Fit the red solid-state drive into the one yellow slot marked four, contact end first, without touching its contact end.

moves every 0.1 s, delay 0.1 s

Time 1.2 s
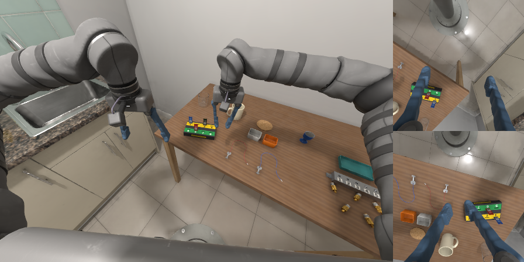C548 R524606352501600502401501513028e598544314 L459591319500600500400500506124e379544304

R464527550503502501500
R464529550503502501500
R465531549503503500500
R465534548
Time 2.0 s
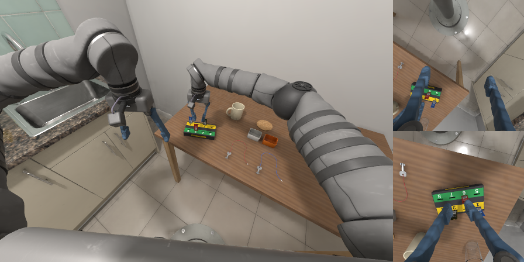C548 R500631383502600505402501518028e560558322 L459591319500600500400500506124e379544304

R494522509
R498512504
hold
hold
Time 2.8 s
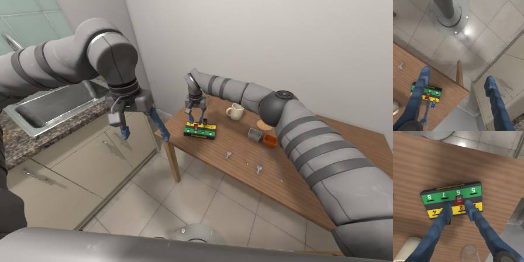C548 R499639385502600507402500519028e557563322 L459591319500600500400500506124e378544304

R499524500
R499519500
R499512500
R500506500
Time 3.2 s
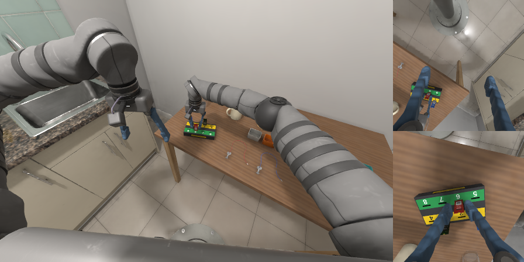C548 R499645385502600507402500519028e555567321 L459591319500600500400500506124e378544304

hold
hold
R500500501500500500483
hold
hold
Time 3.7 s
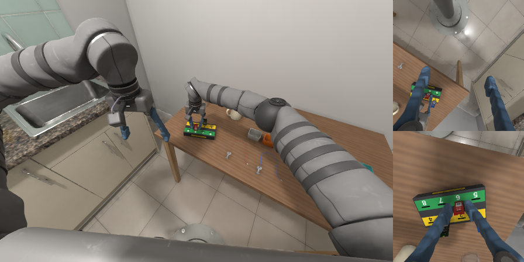C548 R499645385502600507402500519028e555568321 L459591319500600500400500506124e378544304

hold
hold
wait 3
R500492500
R500485500
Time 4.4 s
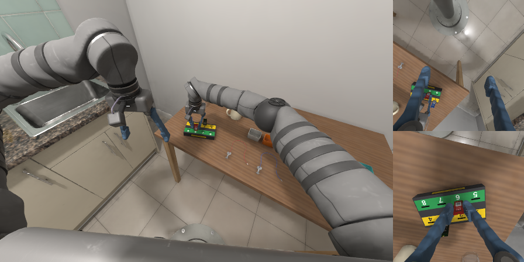C548 R499645385502600507402500519020e555567321 L459591319500600500400500506124e378544304

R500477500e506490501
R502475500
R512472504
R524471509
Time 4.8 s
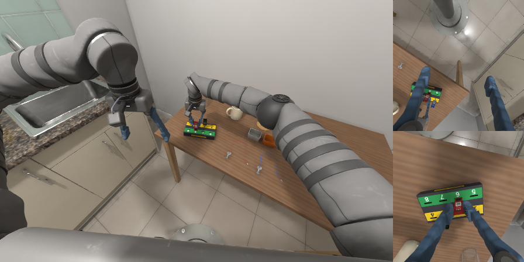C548 R499638385502600507402500519020e558563322 L459591319500600500400500506124e378544304

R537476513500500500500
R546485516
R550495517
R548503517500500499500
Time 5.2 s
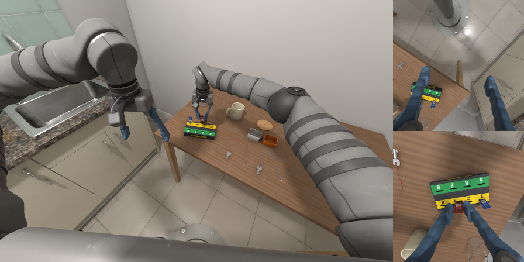C548 R512630390501600507402500519020e567559322 L459591319500600500400500506124e378544304

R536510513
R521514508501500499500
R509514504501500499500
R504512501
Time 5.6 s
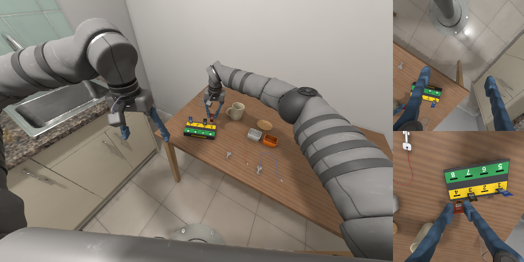C548 R523634394502600507402501519020e570561322 L459591319500600500400500506124e378544304

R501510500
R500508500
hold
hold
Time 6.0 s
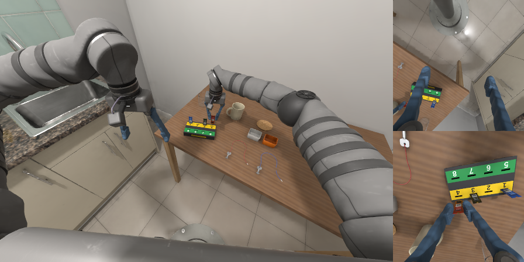C548 R524637394503600508402501519020e570562322 L459591319500600500400500506124e378544304

hold
R500498500496500501500
R500496500492500502500
R500496500491500502500
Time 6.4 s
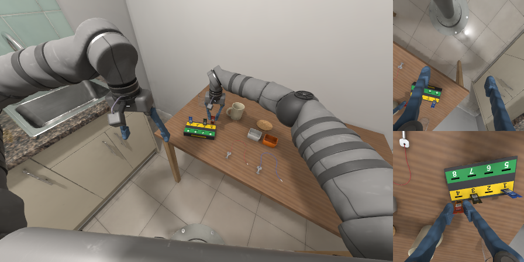C548 R524637394502600504402501519020e568562322 L459591319500600500400500506124e378544304

R499498499493500501500
R497503495493499500500e475496501
R498504496494499500500e472486500
R500500500496500501500e473482500
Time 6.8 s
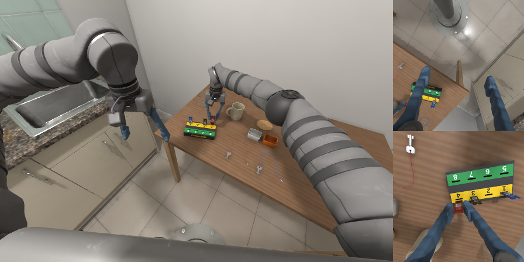C548 R523637393501600494402502518020e559561322 L459591319500600500400500506124e378544304

R502498504
R502499504
hold
R500502500
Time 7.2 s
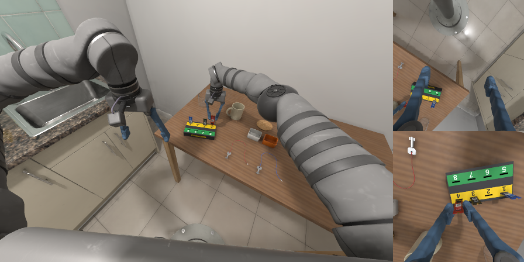C548 R524637394500600493402501518020e554558322 L459591319500600500400500506124e378544304

hold
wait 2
R500501500
R500503500500501500500
R500505500
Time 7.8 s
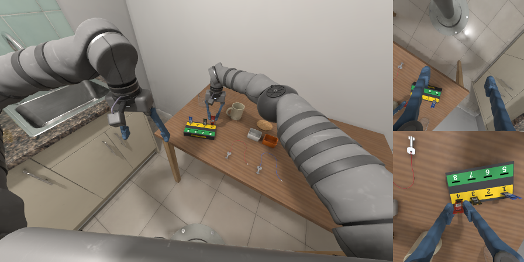C548 R524637394500600493402501518020e554558322 L459591319500600500400500506124e378544304

R500507500
R500507500
R500507500
R500506500
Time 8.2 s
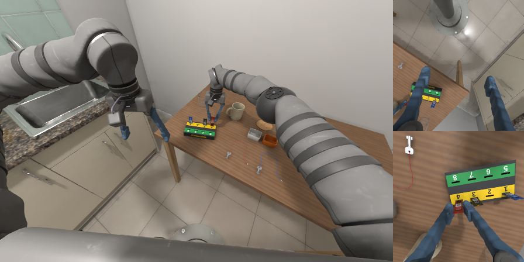C548 R524640394500600493402501519020e554560322 L459591319500600500400500506124e378544304

R500505500
R500504500
R500503500
R500503500
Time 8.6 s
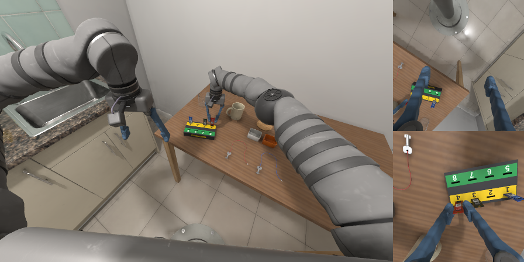C548 R524641394500600493402501519020e554561322 L459591319500600500400500506124e378544304

R500504500
R500500500
hold
hold
hold
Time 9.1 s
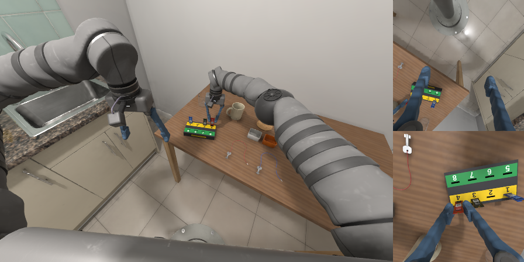C548 R524641394500600493402501519020e554561322 L459591319500600500400500506124e378544304

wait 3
R501498500
R501497501
hold
hold
R500501500
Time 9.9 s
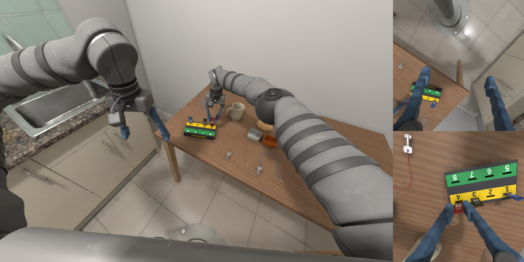C548 R524641394500600493402501519020e554560322 L459591319500600500400500506124e378544304

R500502500
R500503500
R500503500
R500503500
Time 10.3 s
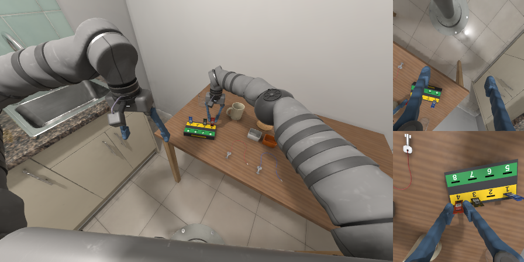C548 R524641394500600493402501519020e553561322 L459591319500600500400500506124e378544304

hold
R500503500
R500503500
R500504500
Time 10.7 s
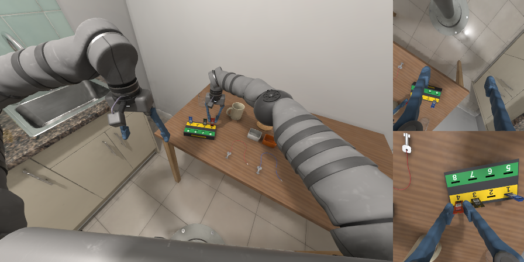C548 R524642394500600493402501519020e553562322 L459591319500600500400500506124e378544304

R500505500
R500506500
R500507500
R500506500
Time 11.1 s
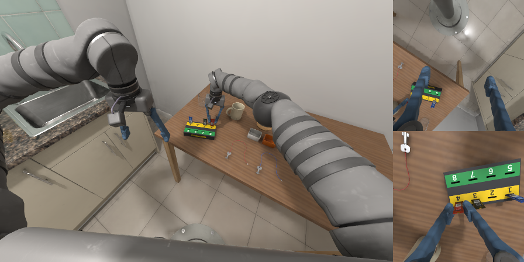C548 R524644394500600493402501519020e552563322 L459591319500600500400500506124e378544304

R500506500
R500505499
R500504499
hold
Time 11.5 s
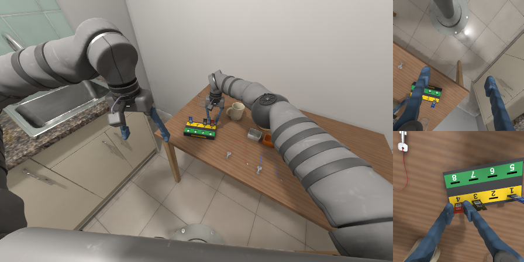C548 R524646394500600494402501519020e552564322 L459591319500600500400500506124e378544304

R500500500
hold
hold
hold
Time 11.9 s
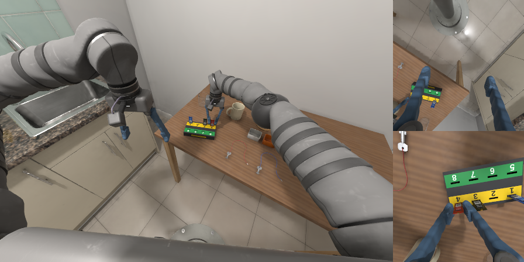C548 R524646394500600493402501519020e552564322 L459591319500600500400500506124e378544304

hold
hold
R500500500500500500510
R500500500500500500507
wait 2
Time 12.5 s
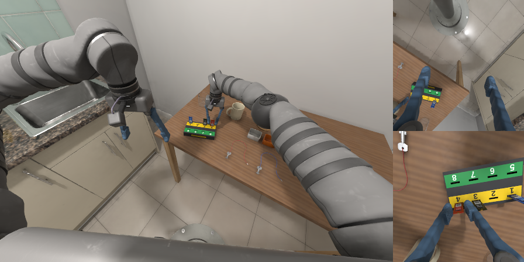C548 R524646394500600493402501519030e552564322 L459591319500600500400500506124e378544304

hold
R500494500
R500486500
R500474500
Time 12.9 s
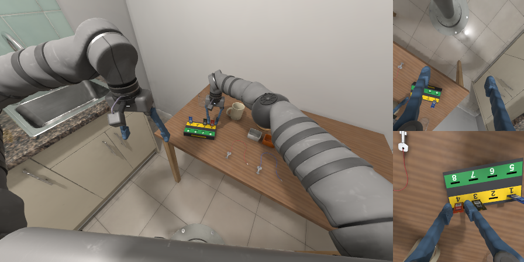C548 R524644394500600493402501519027e553562322 L459591319500600500400500506124e378544304

R500465500
R500457498
R500454494
R499456488
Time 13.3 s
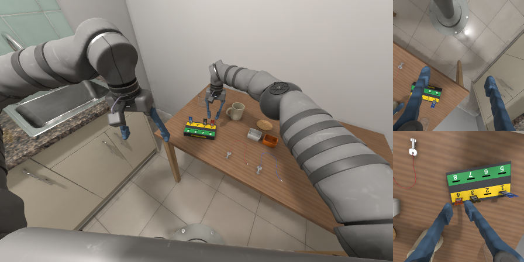C548 R524630394500600494402501519027e557553322 L459591319500600500400500506124e378544304

R498461483
R497470481
R498479484
R499489489
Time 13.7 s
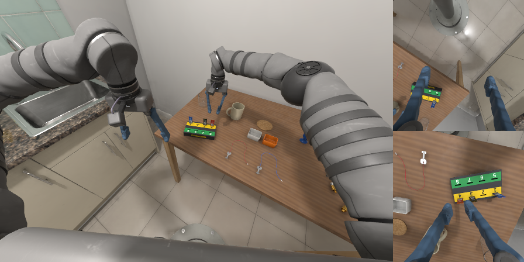C548 R523619388500600494402501519027e566542321 L459591319500600500400500506124e378544304

hold
hold
hold
hold
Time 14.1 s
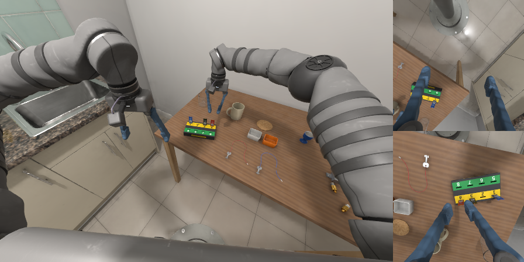C548 R523618387500600494402501519027e567540321 L459591319500600500400500506124e378544304

hold
hold
hold
hold
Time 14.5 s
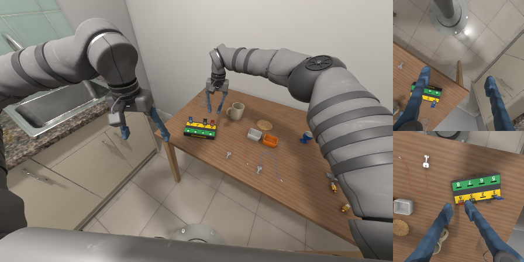C548 R523618387500600493402501519027e567540321 L459591319500600500400500506124e378544304

hold
hold
hold
hold
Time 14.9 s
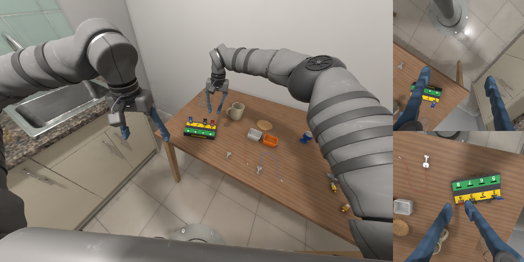C548 R523618387500600493402501519027e567540321 L459591319500600500400500506124e378544304

done
